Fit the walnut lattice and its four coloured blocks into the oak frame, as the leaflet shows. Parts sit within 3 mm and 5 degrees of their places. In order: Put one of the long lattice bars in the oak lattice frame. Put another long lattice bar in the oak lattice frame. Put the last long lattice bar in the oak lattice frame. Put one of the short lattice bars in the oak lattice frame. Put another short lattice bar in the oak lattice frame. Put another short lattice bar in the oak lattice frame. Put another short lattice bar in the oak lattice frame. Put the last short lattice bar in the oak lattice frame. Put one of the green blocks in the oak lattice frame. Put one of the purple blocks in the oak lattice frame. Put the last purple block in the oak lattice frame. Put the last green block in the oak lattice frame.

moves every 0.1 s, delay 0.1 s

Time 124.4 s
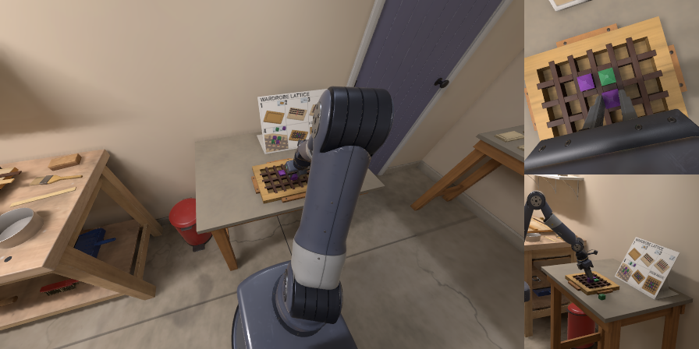C548 R536650388495592539596494526028e532535309

R500504500496500503500
R500505500494500504500
R500505500
R500505500499500501500
R500505500
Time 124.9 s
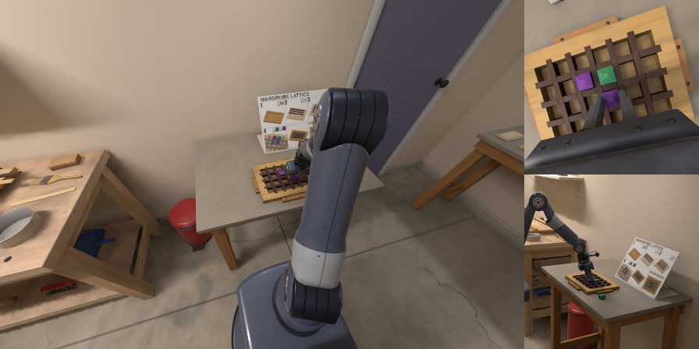C548 R536653388491594533596500526028e533536312

R500503500
R500501499
hold
hold
R500501499499500500510
R500501499499500500504
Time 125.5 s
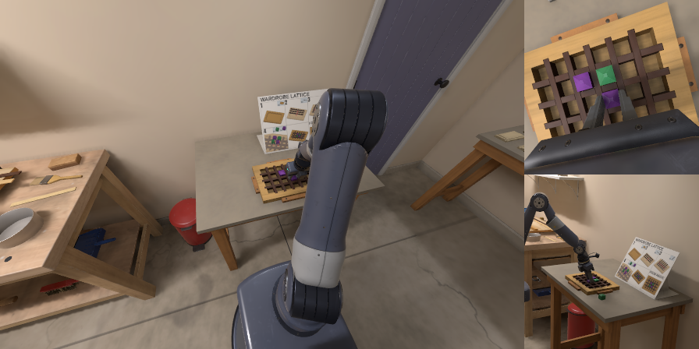C548 R536654388491594533596500526029e533537313

hold
R500499500
R501496500
R505485500
R513477500
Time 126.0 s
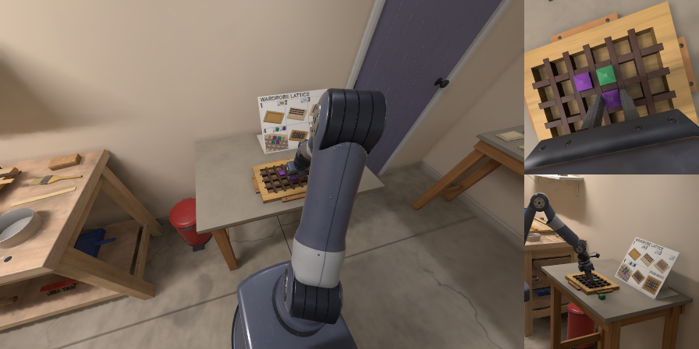C548 R537651388491594532596500526032e534536311

R528480500
R543488502501500500500
R550494502
R551498502
R550500502
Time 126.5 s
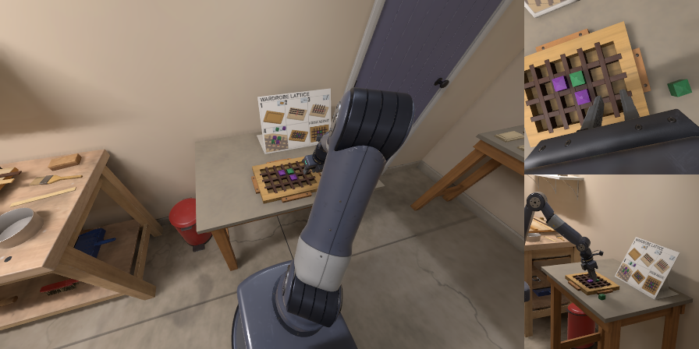C548 R559645389491594533596500526032e542536310

R550501501501500500500
R550500501
R547500501
R540501501
R530501501
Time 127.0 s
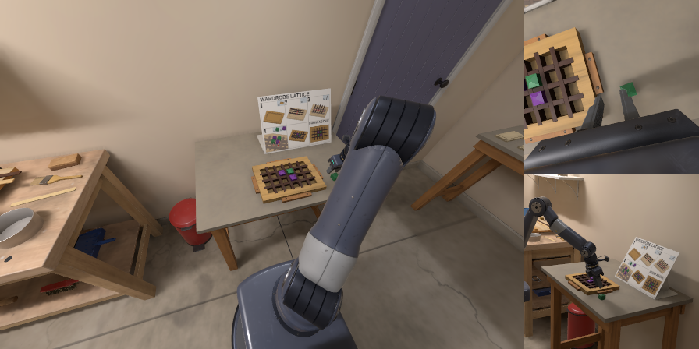C548 R584646390491594534596500527032e555541313

R515500500
hold
hold
hold
hold
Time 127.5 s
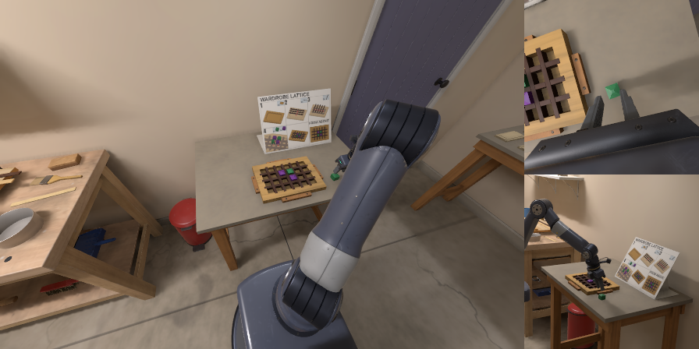C548 R588646390491594534596500526032e557542313

R500500500500499501511
R500500501500498501500
R501502502500496500500
R500505503501495500500
R499510503501496500500
R499515503500497500500
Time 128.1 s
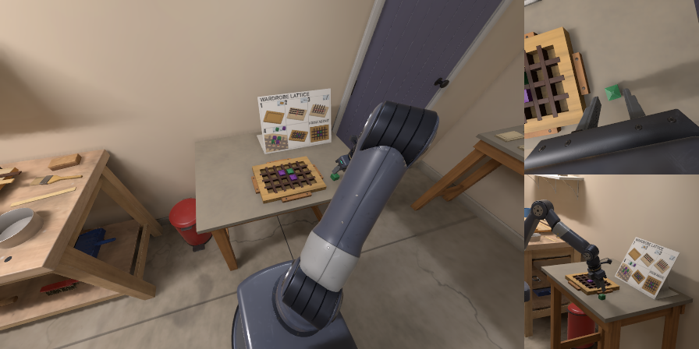C548 R589648392488593534595500532043e558545315

R499516503
R499514502
R499511502
R499508501
R499504500
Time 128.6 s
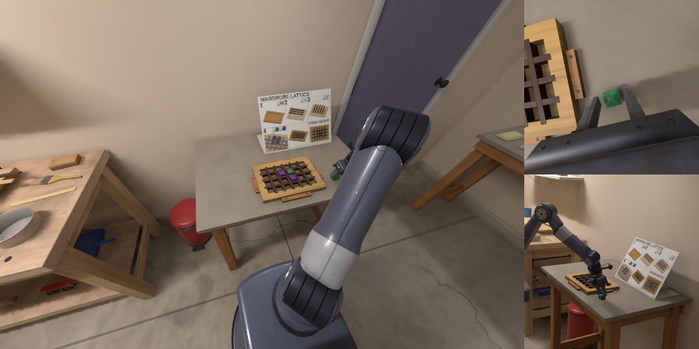C548 R588656393488593533594500534043e560548319

hold
hold
hold
R500499499500500500460
R500499499500500500460
R500499500500500500460
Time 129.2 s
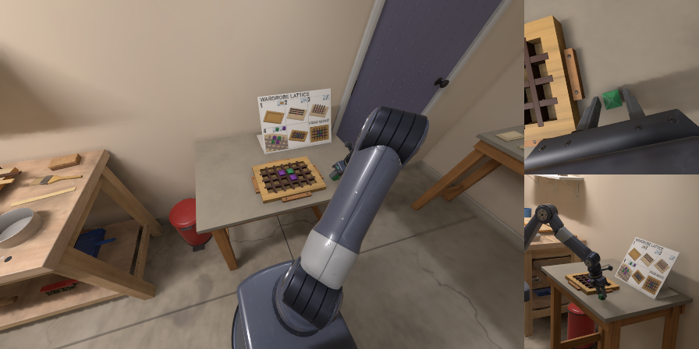C548 R588656393488593533594500534033e560548319

R500499500500500500467
hold
hold
R498493499
R496480499
R486471498501500499500
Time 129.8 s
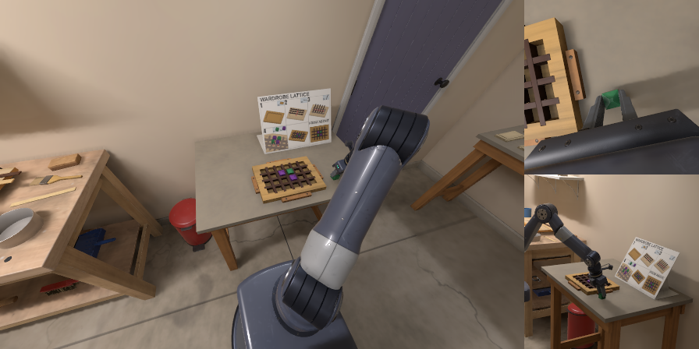C548 R587652393488593533594500534028e559546318

R471469496501501499500
R457475494501502499500
R450483494501502500500
R448491493501502500500
R447496493502502499500
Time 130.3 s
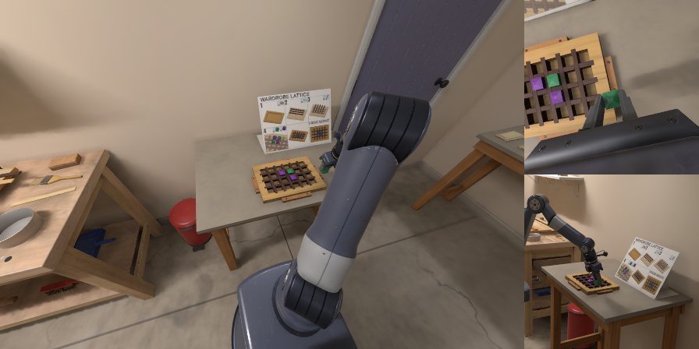C548 R565641390490593536595498531028e544536308

R447499493502502499500
R447499493
R447500493501502500500
R448502494502502500500
R455506494502501500500
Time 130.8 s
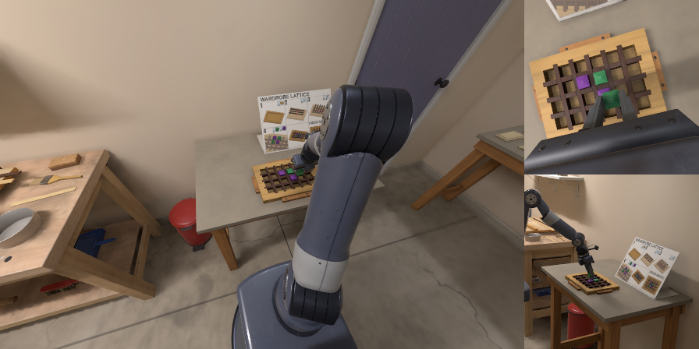C548 R535641387493592539596495527028e532532302

R467512495501501500500
R481513497
R492506499500500500500
R499501499
hold
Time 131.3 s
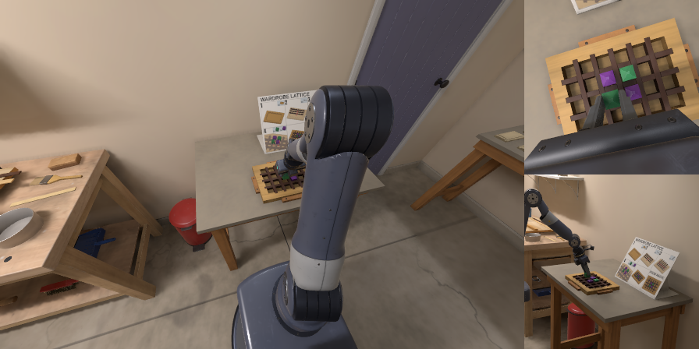C548 R526646385494591540596495526028e528532304

hold
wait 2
R501502500
R501504500
R501505500501500500500
R501505499
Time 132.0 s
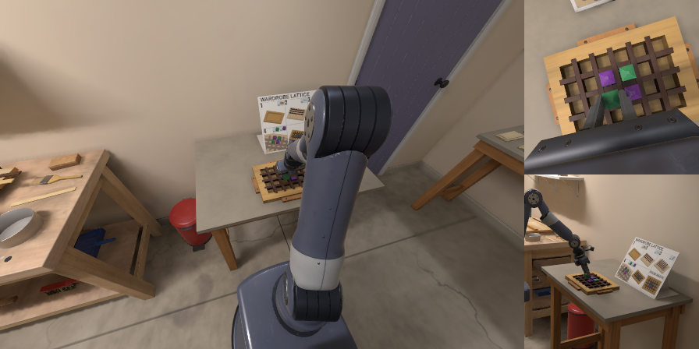C548 R526647386494591540596495526028e528533305

R500505499
R500505500
R500505500
R500504498
R499503497
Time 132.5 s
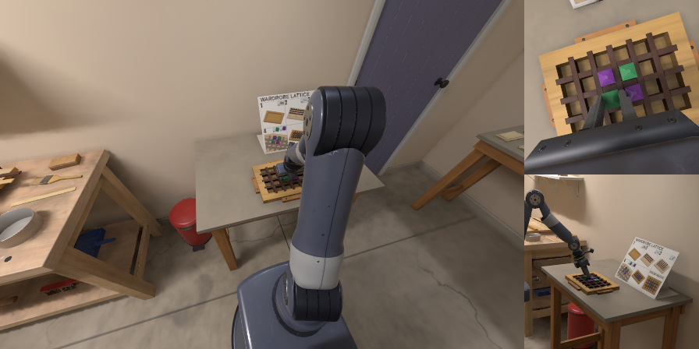C548 R526650385494591541596495526028e528533307

R499503498498500501500
R500504500496500503500
R501505500495500504500
R501505500496500502500
R500505500
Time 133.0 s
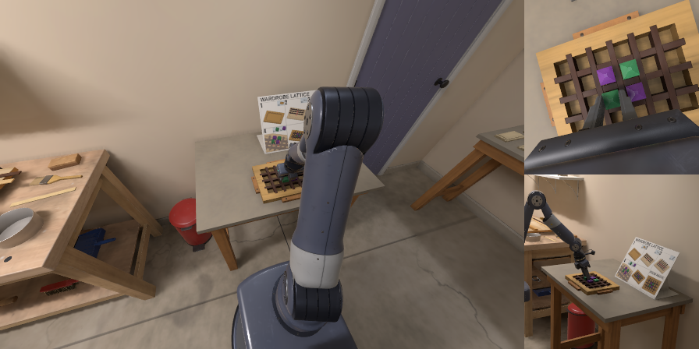C548 R526653385491593535597500526028e529535310

R500505499
R501503499
hold
hold
R500500500500500500510
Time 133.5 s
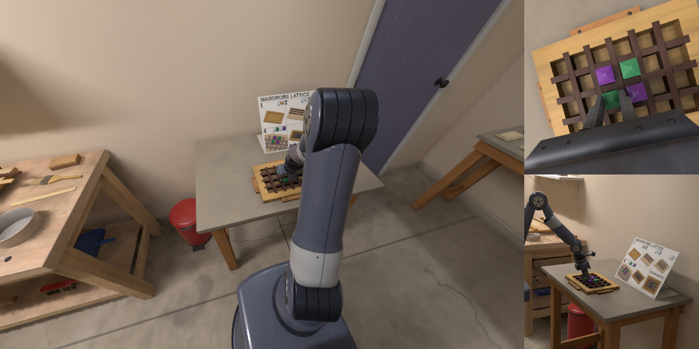C548 R526654385491593535597500526028e529535311

R500500500500500500504
hold
hold
R500496499
R501484499
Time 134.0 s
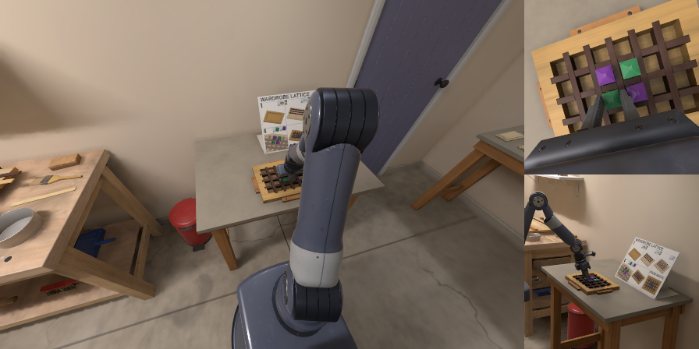C548 R526654385491593535597500526032e529535311

R501471498
R501461493498500499500
R500457487496500499500
R500457481496500499500
R501459475496500499500
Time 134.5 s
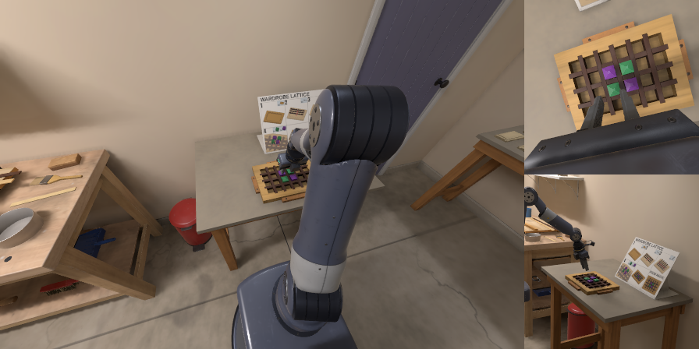C548 R526634380492595531597500526032e528529294

R501462471496500499500
R501467472
R501475476498500500500
R501482482
R500491491
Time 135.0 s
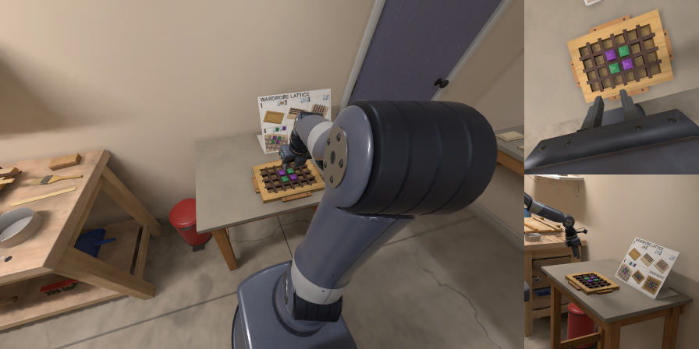C548 R526617367492596527597500526032e528525276

hold
hold
hold
hold
hold
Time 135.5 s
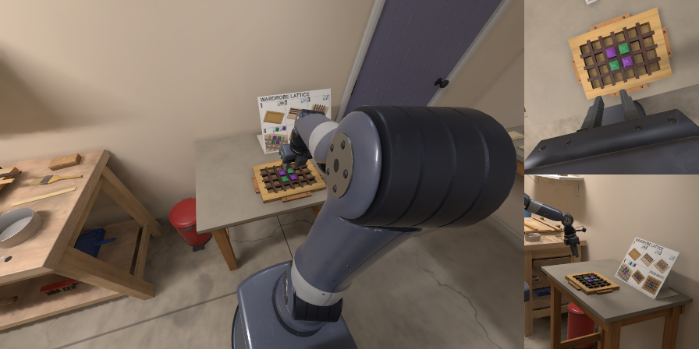C548 R526617366492596527597500526032e528525275

hold
hold
hold
hold
hold
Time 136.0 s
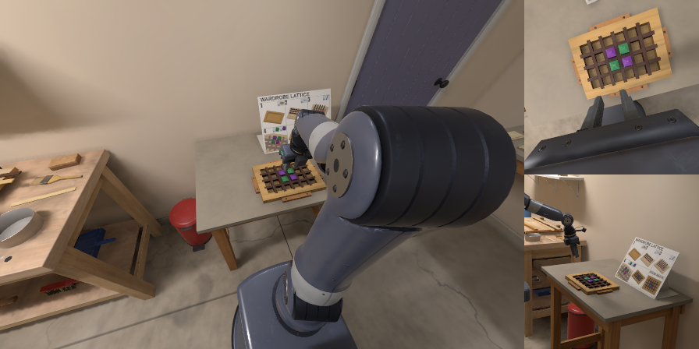C548 R526617366492596527597500526032e528525275

done
